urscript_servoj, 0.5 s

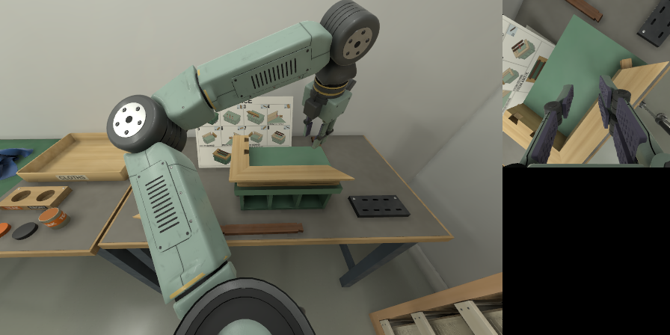R joints -32 112 61 108 75 99 -22, 638 -216 1081, 27 -12 -95, -84 -51 -18, 35. Torso joints 617. Base. Camera 238 -7 1351, 72 -6 -69, -8 -100 0
servoj([-0.5610, 1.9511, 1.0677, 1.8809, 1.3006, 1.7364, -0.3899])
rq_move(181)
set_torso([0.617])
set_base([0.000, 0.000, 0.0000])

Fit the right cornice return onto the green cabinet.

servoj([-0.8952, 1.8836, 0.9348, 2.0834, 1.2469, 1.8045, 0.0376])
rq_move(90)
set_base([0.000, 0.000, -0.0001])
